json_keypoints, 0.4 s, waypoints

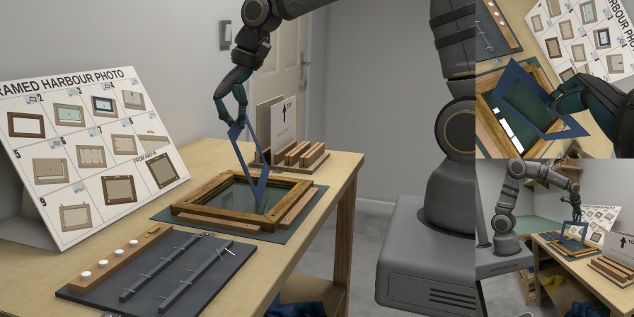R 482 -31 165, -29 -8 -95, 92 26 -30, 0, tips 12 36 104, 18 43 105, 1 43 105. Base. Camera 114 805 352, 39 -88 -27, -91 -40 0
{"arm": {"points": [517.0, -20.7, 279.6, 472.9, -33.5, 168.3, 491.2, -28.3, 162.2], "thumb": [12.4, 35.7, 104.0], "index": [17.9, 43.2, 105.1], "middle": [1.0, 43.2, 104.7]}, "base": [0.0, 0.0, 0.000]}

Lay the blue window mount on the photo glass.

{"arm": {"points": [520.7, -11.2, 277.3, 474.5, -24.9, 166.9, 492.7, -19.4, 160.5], "thumb": [18.8, 67.9, 83.9], "index": [16.1, 21.8, 93.1], "middle": [4.1, 32.2, 98.4]}, "base": [0.2, -0.1, 0.000]}
